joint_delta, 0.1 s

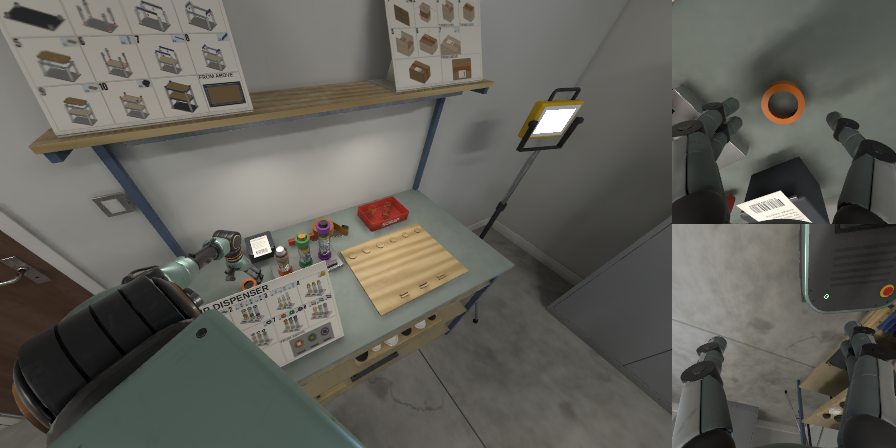R joints -25 3 45 1 -12 -87, 73 -277 641, 14 -4 -99, 5 100 -4, 126, tips 0 -75 146, 12 74 147, -12 74 147. L joints -5 52 58 59 -67 -89, 325 641 908, 0 0 -100, -47 88 0, 96, tips 0 57 146, 12 -57 147, -12 -56 147. Torso joints 933. Base. Head 35 43. Camera 118 49 1700, 60 42 -69, 57 -82 0

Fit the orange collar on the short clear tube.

Ri500500500 L540462439461515472478t500489500i500511500m500510500 B500500500 E499500
